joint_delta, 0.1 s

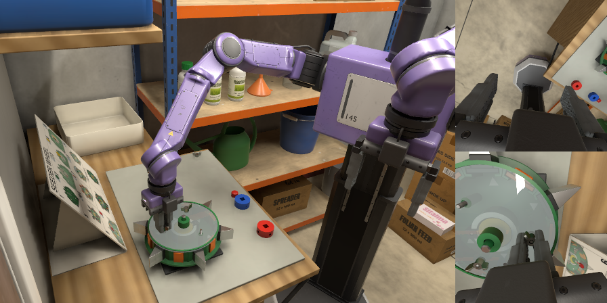R joints 110 30 26 70 117 60 101, 592 -340 106, 0 0 -100, 97 -23 0, 13. L joints 156 -2 18 83 20 -87 44, 525 125 422, 0 0 -100, 0 -100 0, 94. Torso joints 828. Base. Camera 1067 184 770, -70 -49 -52, -61 79 7

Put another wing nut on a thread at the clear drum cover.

R507476463496555483840487 L498500500498500499500500 B500500500
